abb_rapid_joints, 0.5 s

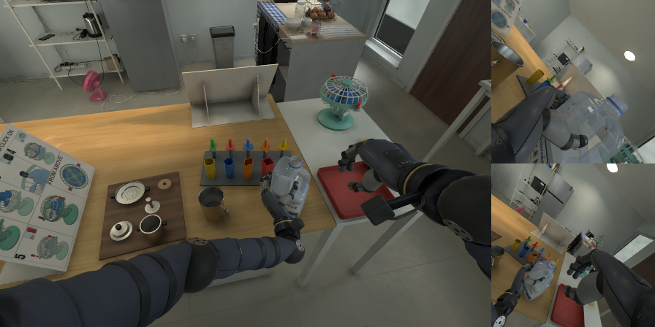R joints 31 42 -27 144 32 -85 38, 458 -138 1253, 34 14 -93, 87 32 37, 20, tips 15 29 124, 24 64 125, 6 65 125, -10 40 66, -21 39 59. L joints 39 -12 -93 32 129 85 33, 625 -21 1011, 96 -28 5, -27 -95 -12, 65, tips 16 -4 124, 19 -85 126, 3 -84 126, -12 -82 122, -27 -80 109. Torso joints 912. Base. Head 10 48. Camera 128 13 1621, 66 12 -74, 17 -99 0
T_ROB_R: MoveAbsJ [30.6,42.0,-26.6,143.9,32.0,-85.2,38.1], vmax, fine, tool0;
T_ROB_R: g_MoveTo 20.3;
T_ROB_R: Set_thumb [15.0,29.3,124.4];
T_ROB_R: Set_index [23.9,64.4,125.1];
T_ROB_R: Set_middle [6.3,64.7,125.5];
T_ROB_R: Set_ring [-10.2,39.7,65.5];
T_ROB_R: Set_little [-21.4,39.2,59.4];
T_ROB_L: MoveAbsJ [38.8,-11.8,-93.0,32.3,129.2,84.8,32.5], vmax, fine, tool0;
T_ROB_L: g_MoveTo 65.5;
T_ROB_L: Set_thumb [15.6,-3.9,124.2];
T_ROB_L: Set_index [19.3,-84.9,125.5];
T_ROB_L: Set_middle [2.5,-83.8,126.5];
T_ROB_L: Set_ring [-12.1,-81.6,121.7];
T_ROB_L: Set_little [-26.6,-79.9,108.8];
Set_torso [911.6];
Set_base [0.0,0.0,0.0];
Set_head [9.9,48.0];

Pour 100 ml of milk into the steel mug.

T_ROB_R: MoveAbsJ [30.6,42.0,-26.6,143.8,32.0,-85.2,38.1], vmax, fine, tool0;
T_ROB_R: g_MoveTo 20.2;
T_ROB_R: Set_thumb [14.9,29.8,124.3];
T_ROB_R: Set_middle [6.3,64.6,125.4];
T_ROB_R: Set_ring [-9.8,39.7,64.9];
T_ROB_R: Set_little [-21.3,39.2,59.6];
T_ROB_L: MoveAbsJ [38.6,-11.9,-93.0,32.3,129.2,84.9,32.6], vmax, fine, tool0;
T_ROB_L: g_MoveTo 89.9;
T_ROB_L: Set_thumb [14.9,7.8,123.3];
T_ROB_L: Set_index [20.4,-98.8,125.2];
T_ROB_L: Set_middle [3.5,-96.3,125.5];
T_ROB_L: Set_ring [-12.2,-95.7,121.7];
T_ROB_L: Set_little [-26.6,-93.7,107.3];
Set_head [9.8,48.0];
